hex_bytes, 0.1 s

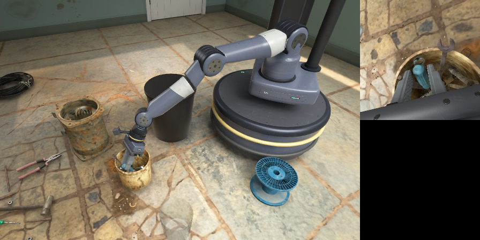R -232 747 597, -38 84 -39, -51 16 85, 30. Camera 889, 0 64 77, 100 0 0

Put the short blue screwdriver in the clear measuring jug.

80280380C800800800BA6
